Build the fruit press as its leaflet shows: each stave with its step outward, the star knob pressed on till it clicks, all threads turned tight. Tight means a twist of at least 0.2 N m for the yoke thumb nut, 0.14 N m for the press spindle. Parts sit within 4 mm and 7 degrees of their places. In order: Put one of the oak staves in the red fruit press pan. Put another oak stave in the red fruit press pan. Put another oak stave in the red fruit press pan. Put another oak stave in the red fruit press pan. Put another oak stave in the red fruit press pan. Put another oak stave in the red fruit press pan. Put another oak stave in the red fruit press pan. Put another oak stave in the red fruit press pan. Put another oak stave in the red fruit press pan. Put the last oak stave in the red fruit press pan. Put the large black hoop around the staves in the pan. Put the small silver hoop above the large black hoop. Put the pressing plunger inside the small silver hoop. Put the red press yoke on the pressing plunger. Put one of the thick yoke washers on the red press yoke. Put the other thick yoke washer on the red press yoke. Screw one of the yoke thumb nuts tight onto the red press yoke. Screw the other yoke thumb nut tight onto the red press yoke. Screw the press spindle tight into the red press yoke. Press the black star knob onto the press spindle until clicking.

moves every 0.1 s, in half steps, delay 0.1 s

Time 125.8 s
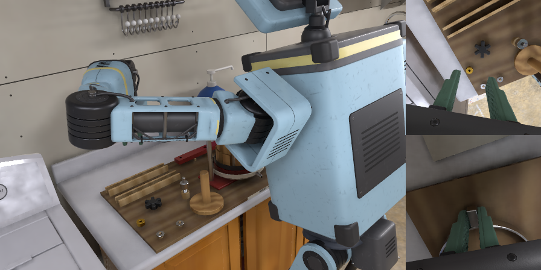C524 R575665621500600500560500420014e632573582 L439606474500600500600500498038e443555398

hold
hold
R500482500
R497460495
R479430475e514458498
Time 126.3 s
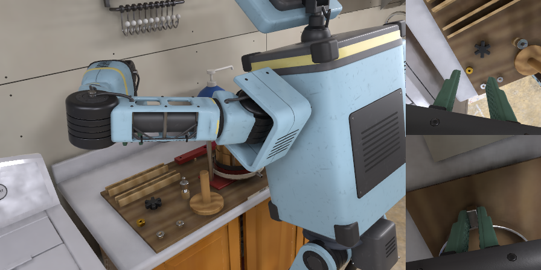C524 R575662621501600500560500420013e632573582 L439606474500600500600500498038e443555398

R463410453499502502500
R448410436499508502500
R440422424497518500500
R435434418497528500500
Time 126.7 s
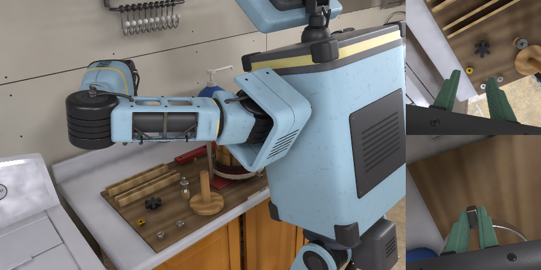C524 R567645610500600501557501418013e634563582 L439606474500600500600500498038e443555398

R433438414499534502500e469462501
R434444412499540502500e460460499
R433448411499542502500
R434450410499546502500
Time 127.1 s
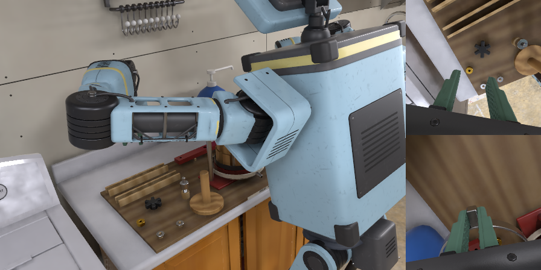C524 R553632592500600501532501405013e628555582 L439606474500600500600500498038e443555398

R439456406497548500500
R442454403499548502500
R448456398500550500500e442460487
R456460394500552500500e442458483
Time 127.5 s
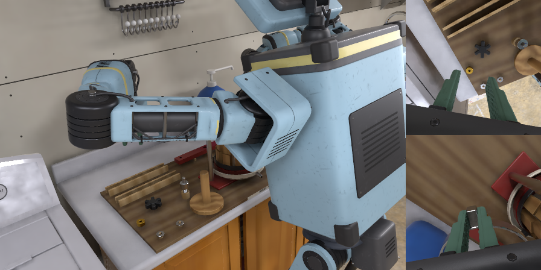C524 R540623571501600500497501400013e616549581 L439606474500600500600500498038e443555398

R463464392499552502500e445462479
R471468388500550503500e447462476
R481474385502548501500e447460473
R492480381502546501500e445462469
